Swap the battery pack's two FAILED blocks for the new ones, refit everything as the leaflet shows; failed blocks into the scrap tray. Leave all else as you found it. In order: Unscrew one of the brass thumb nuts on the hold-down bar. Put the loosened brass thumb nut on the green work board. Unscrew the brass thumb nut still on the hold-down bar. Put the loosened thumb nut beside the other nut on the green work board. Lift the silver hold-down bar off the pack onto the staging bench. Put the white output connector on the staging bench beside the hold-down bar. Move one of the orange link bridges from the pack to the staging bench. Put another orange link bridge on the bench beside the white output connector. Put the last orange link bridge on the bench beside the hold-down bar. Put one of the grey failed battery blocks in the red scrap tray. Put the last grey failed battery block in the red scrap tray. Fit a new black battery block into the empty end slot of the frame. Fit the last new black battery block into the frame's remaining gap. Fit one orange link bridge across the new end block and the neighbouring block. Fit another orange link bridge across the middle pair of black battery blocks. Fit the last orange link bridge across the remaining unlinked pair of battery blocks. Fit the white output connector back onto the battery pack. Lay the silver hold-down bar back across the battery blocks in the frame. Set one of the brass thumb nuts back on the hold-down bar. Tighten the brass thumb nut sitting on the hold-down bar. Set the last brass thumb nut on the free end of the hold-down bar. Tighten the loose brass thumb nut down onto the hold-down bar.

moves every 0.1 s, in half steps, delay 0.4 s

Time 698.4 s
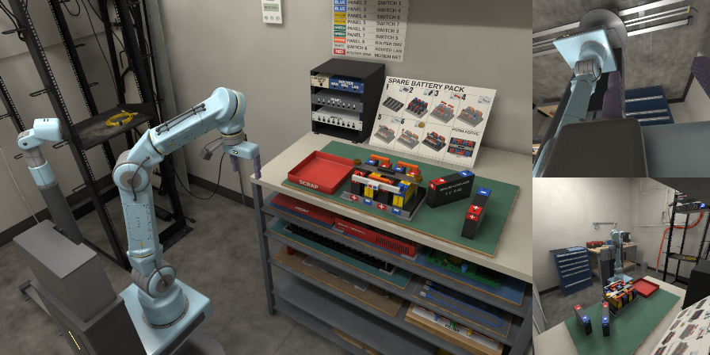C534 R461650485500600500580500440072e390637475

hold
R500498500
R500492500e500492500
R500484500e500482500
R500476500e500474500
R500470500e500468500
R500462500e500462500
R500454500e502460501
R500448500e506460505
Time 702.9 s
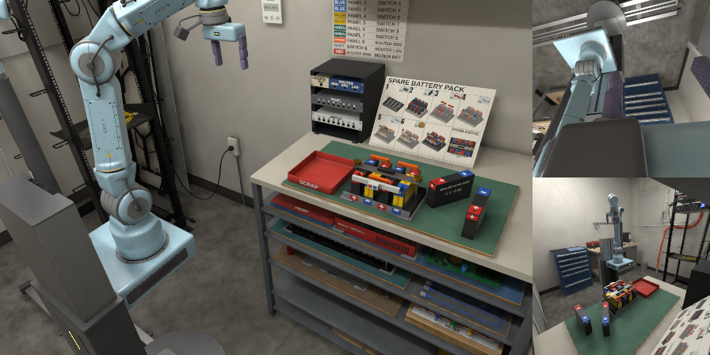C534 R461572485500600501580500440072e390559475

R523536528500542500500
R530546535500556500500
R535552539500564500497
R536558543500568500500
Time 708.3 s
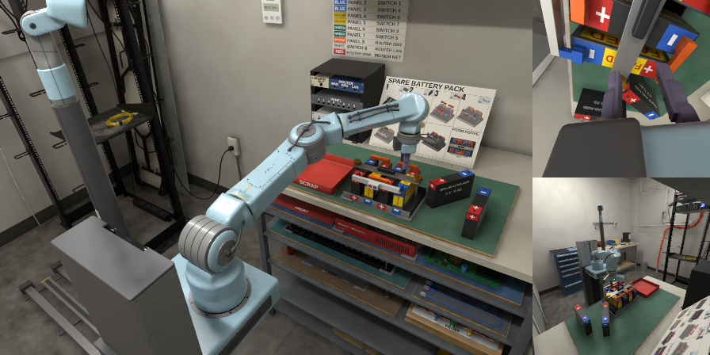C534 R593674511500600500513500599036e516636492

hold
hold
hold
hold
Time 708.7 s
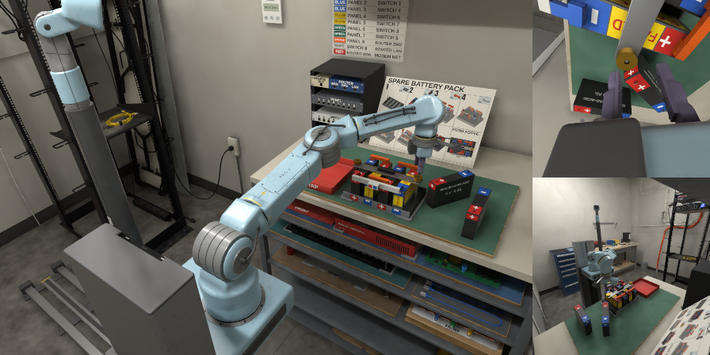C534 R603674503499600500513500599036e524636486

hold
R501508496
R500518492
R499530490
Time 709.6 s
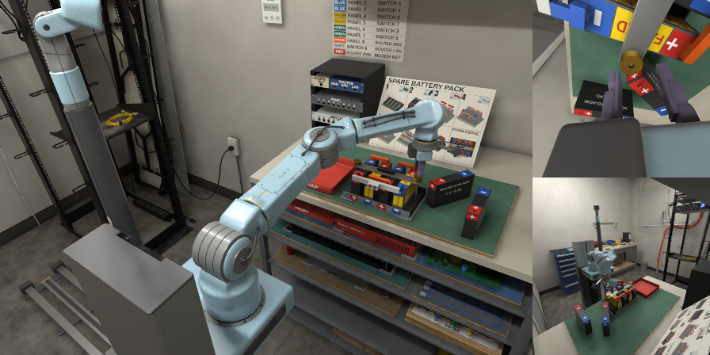C534 R602677502500600500513500599036e523637488

hold
hold
hold
hold
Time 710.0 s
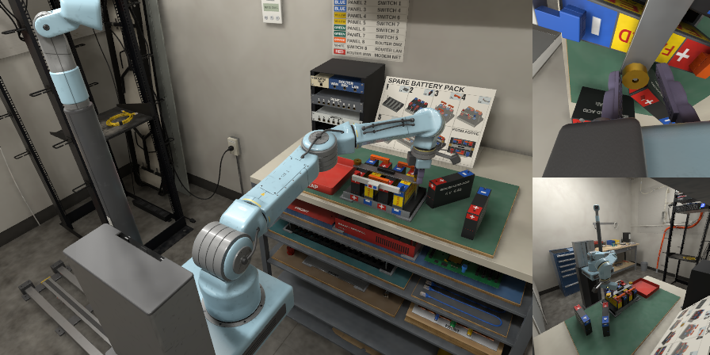C534 R602683502500600500513500599036e522640489

hold
R499500498500496500500
R504500499500474500500
R506500498500444500500
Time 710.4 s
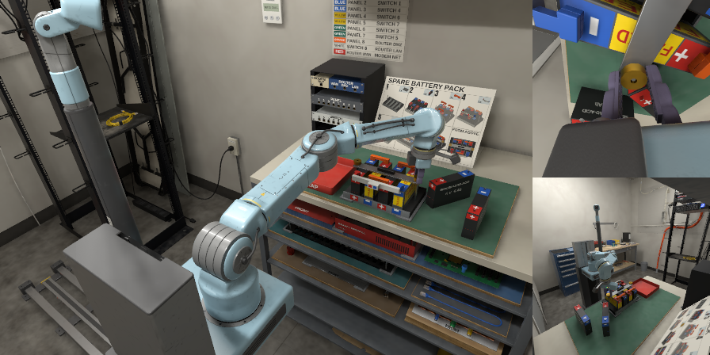C534 R602683502500600500513500599026e522640489

R509500501500416500500
R511500503500398500500
R512500505501388502500e516488478
R510500505501388502500e515490481
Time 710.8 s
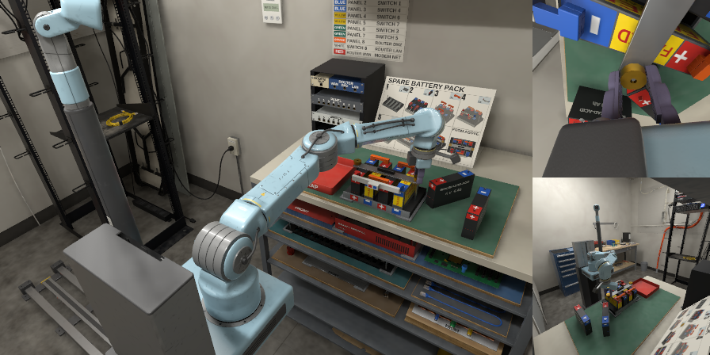C534 R603683502500600500506500600025e523640489

R509498508500388500500e512488484
R507498508500386500500
R503498510500388500500
R501498510500388500500
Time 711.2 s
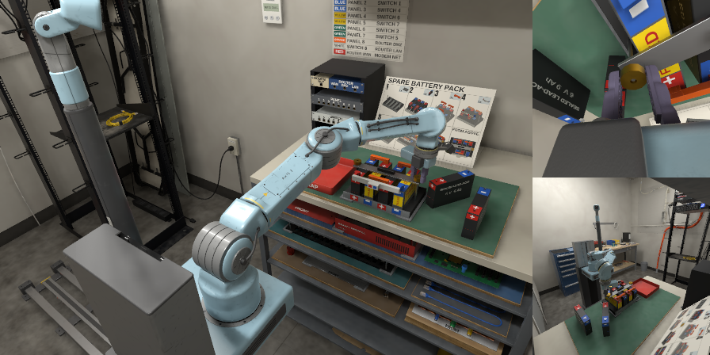C534 R605683503500600500438500578025e525636485

R499498511500388500500
R497498509500388500500
R494498508498388501500
R494498506498390501500e499488496
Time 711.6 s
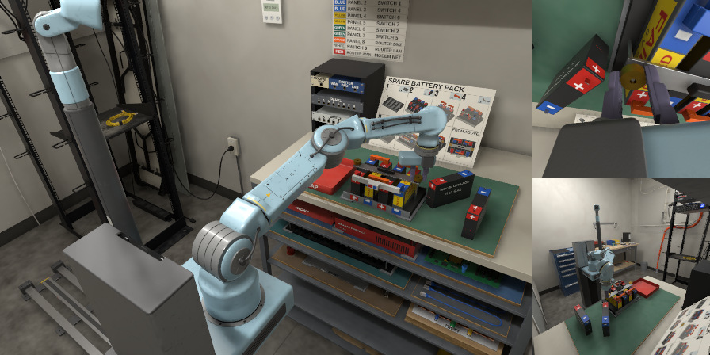C534 R606683505500600500400500505025e527633482

R493498504499394502500e494488495
R490498503498392501500e495482497
R491498499500392500500e494476495
R491498497500392500500
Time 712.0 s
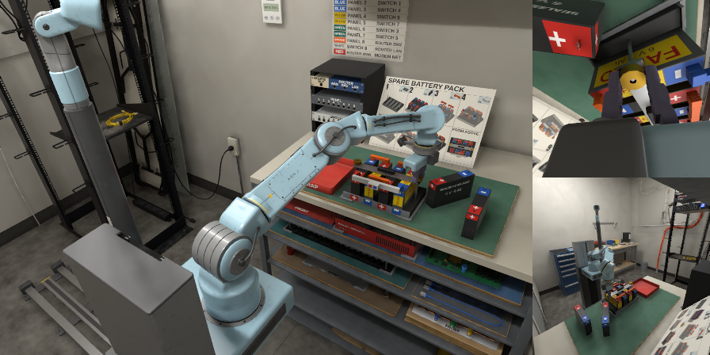C534 R605683508501600500430501429025e528630480

R492498494500392500500
R491498492500392500500
R493498492500394500500
R495498489500394500500
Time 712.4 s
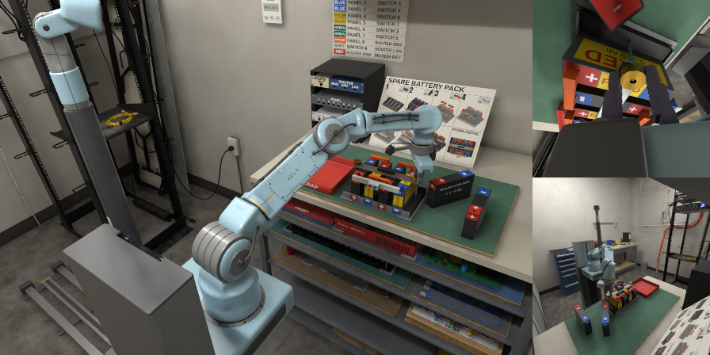C534 R602683509500600501503501400025e526626480

R498498486500392500500
R500498485498392501500
R502498485498392501500
R504498486500392500500e508488479
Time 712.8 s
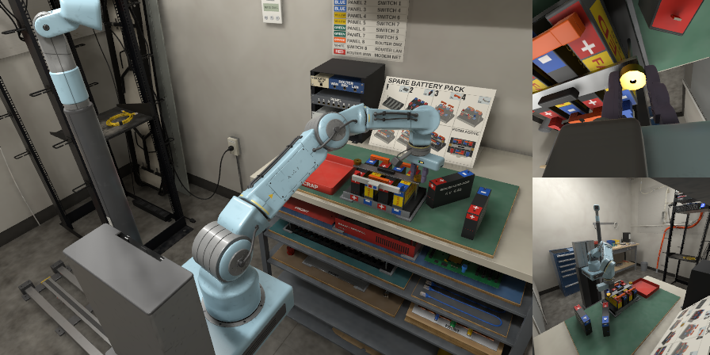C534 R600683508500600501574500433025e526620477

R506498486500392500500e511492480
R509498487500394500500
R511498488500394500500
R512498490500396500500
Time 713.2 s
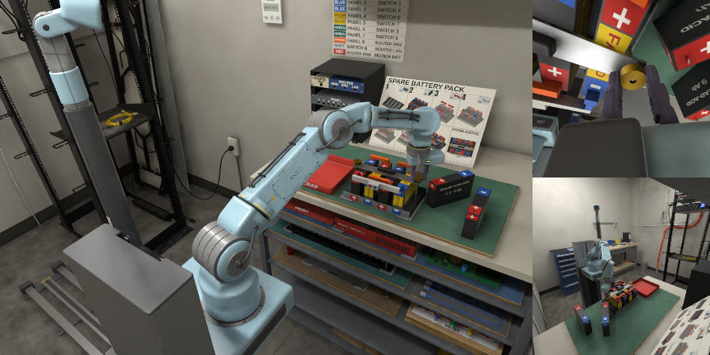C534 R599683505500600500600500508025e527615472

R512498492500410500500
R510498493500428500500
R507498496500458500500
R505498496498486501500
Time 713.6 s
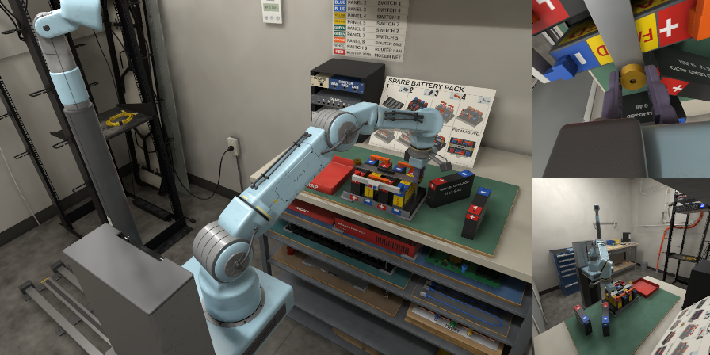C534 R600683503500600500563500578025e530614467

hold
hold
R503498495500502500511
hold
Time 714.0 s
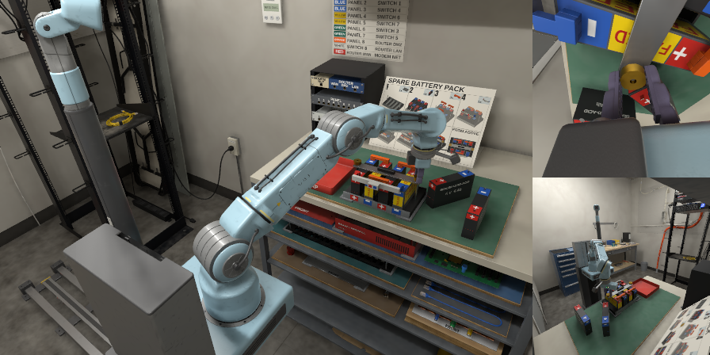C534 R602683503500600500516500599025e533614463

hold
hold
R499500502498504501500
R496500499500526500500
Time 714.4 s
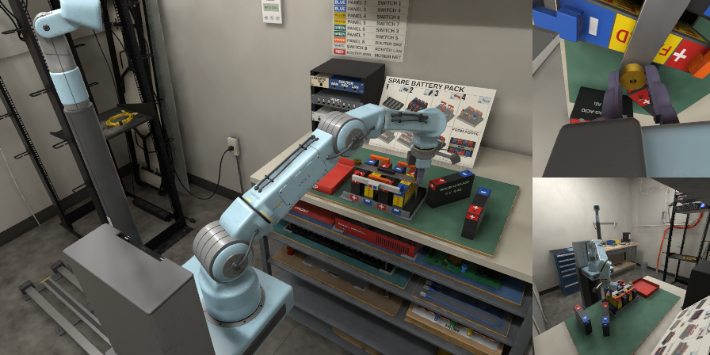C534 R602683503500600500512500599025e533614463

R489502499500552500500
R487500500500578500500
R487500506500598500500e479492525
R488500510500606500500e478498532
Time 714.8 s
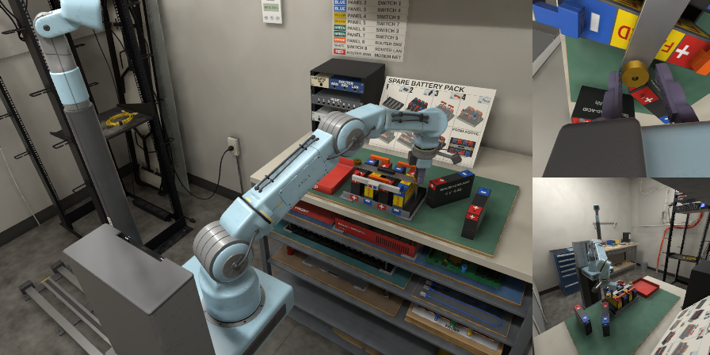C534 R602683502500600500513500599036e533615463

R490500514500606500500
R493500512500606500500
R498500513500608500500
R499500517499608498500
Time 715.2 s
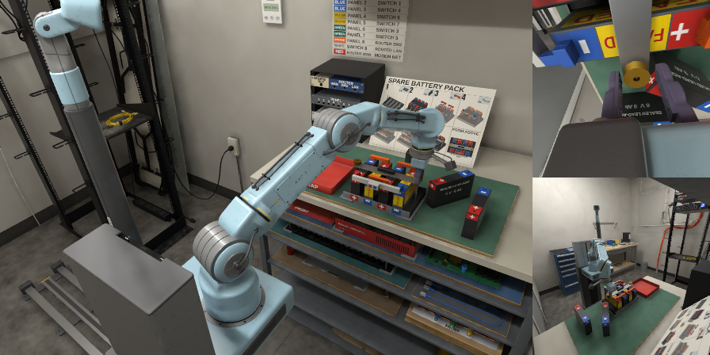C534 R600683502500600500564500577036e530613466

R503500516498608501500
R505500515500608500500
R508502512500606500500
R510500512500606500500e500536521
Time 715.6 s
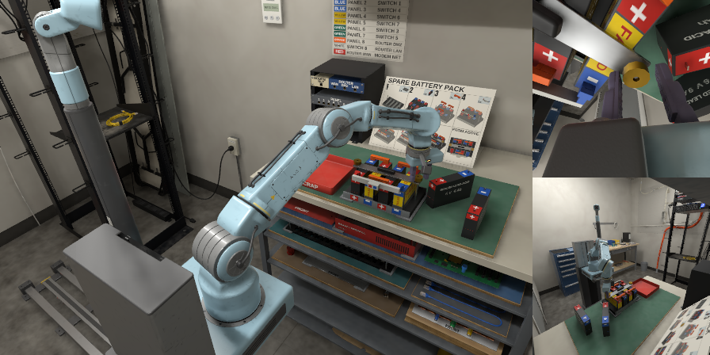C534 R599683505500600501600500507036e526614472

R513500509500608500500
R512502507500606500500
R515500502500606500500
R516500499500606500500
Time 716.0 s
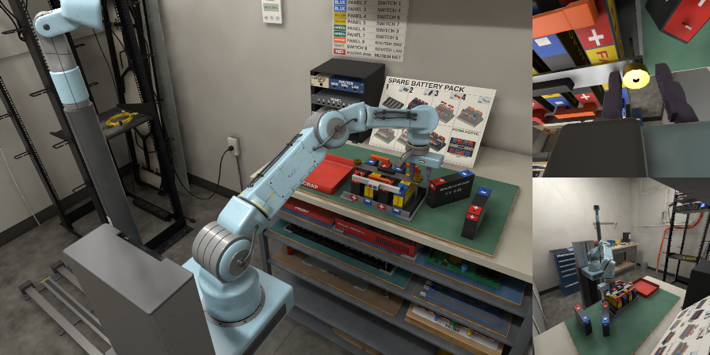C534 R599683508500600501580500441036e525619477

R515502495500606500500
R513502494500608500500
R512500492500608500500
R511500488500608500500
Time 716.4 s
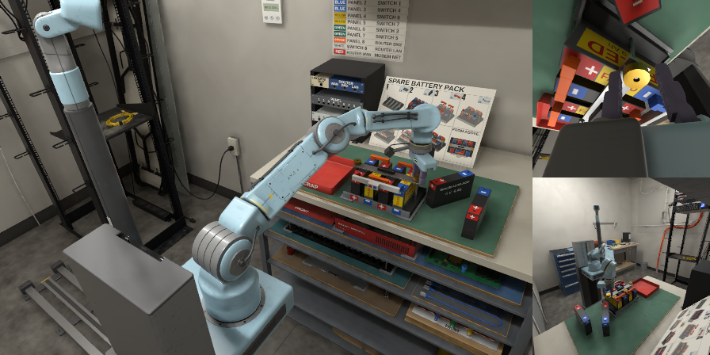C534 R602682510500600500512500401036e527626480

R508500485500608500500e504518505
R504502486500610500500
R502502487499610498500
R499500484499610498500
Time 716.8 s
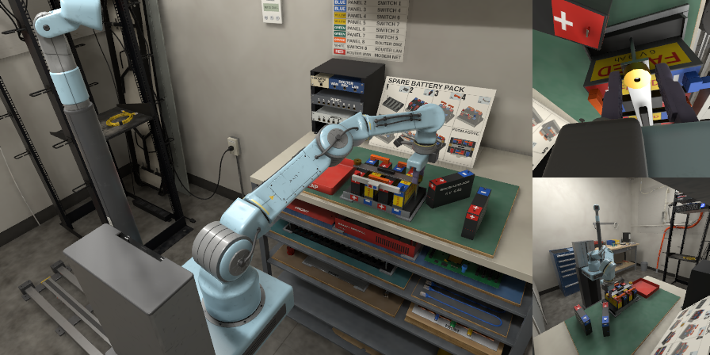C534 R606683509500600500429500429036e529632479

R493500485500612500500
R490500486500616500500
R490500486499618498500e480512525
R486500490499616498500e479518527
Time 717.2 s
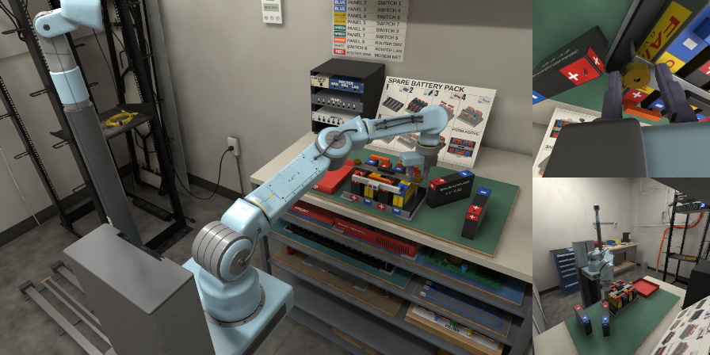C534 R607683506500600499400500504036e529635481

R486500494499614498500e480516525
R487498498500598500500e483518520
R489500499500574500500e486516515
R495502504500542500500
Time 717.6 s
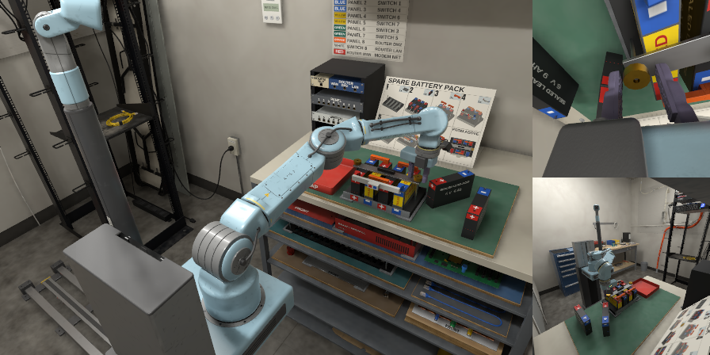C534 R605683502500600499439500579036e526636485

R497502505500514500464
R501500504
hold
R500500500
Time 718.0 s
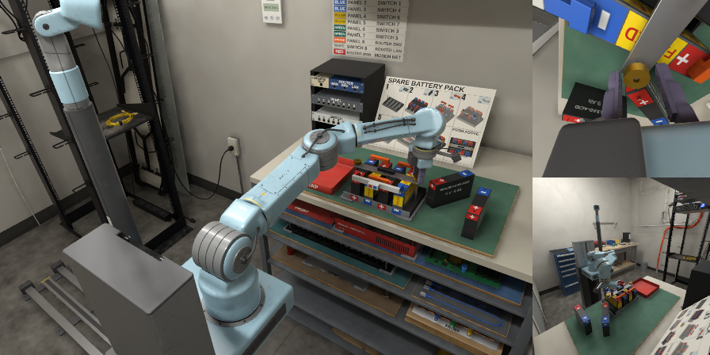C534 R602682502499600500507500600036e522640489

hold
hold
R500500500500496500500
R502500499500474500500
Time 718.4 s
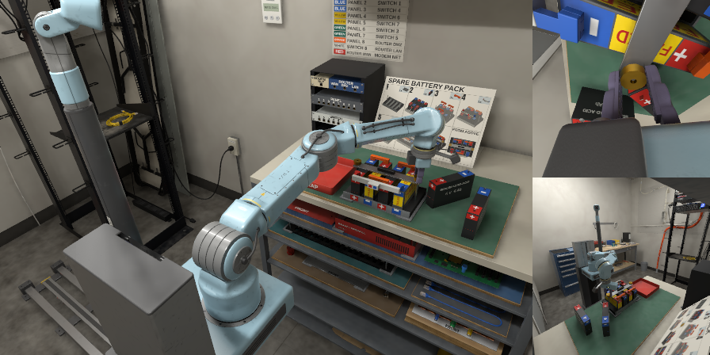C534 R602683502499600500514500599025e522640489

R506500500500448500500
R509500501500420500500
R511500503500398500500
R510500505500390500500
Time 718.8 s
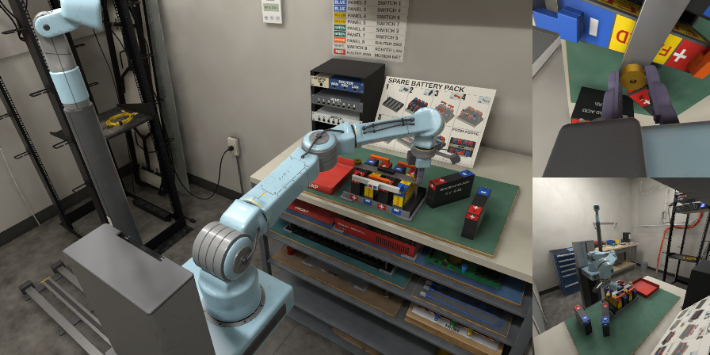C534 R602683502499600500513500599025e522640489

R511500507501388502500
R507500510501388502500e516494483
R505500511501388502500
R504500511501388502500
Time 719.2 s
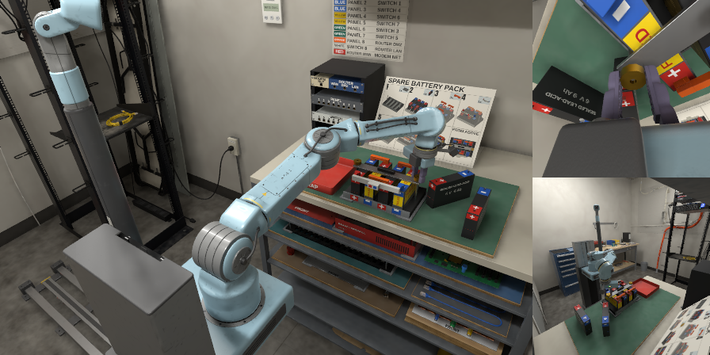C534 R604683503500600499457500590025e524637486

R502500512501388502500
R498500513501388502500
R495500512501388502500
R493500511501390502500
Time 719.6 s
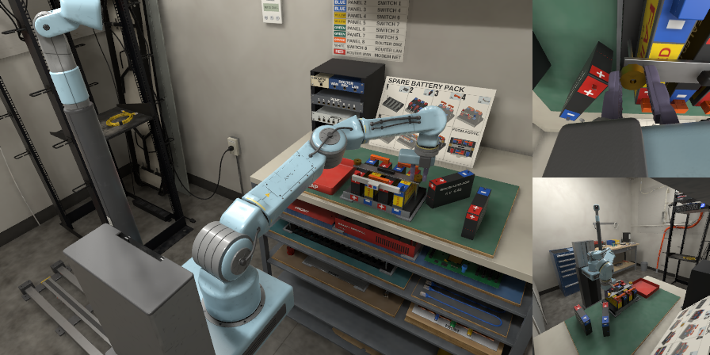C534 R606683505500600499404501528025e527634483

R492498509499390502500
R490498507499390502500e495488497
R489498504501392502500
R488498502500392500500
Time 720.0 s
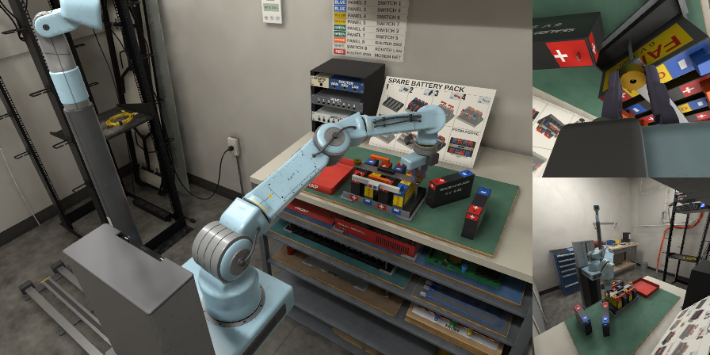C534 R605683507501600500415501447025e528631480

R489498499498394501500
R489498497498394501500
R490498495498394501500
R491498492498394501500
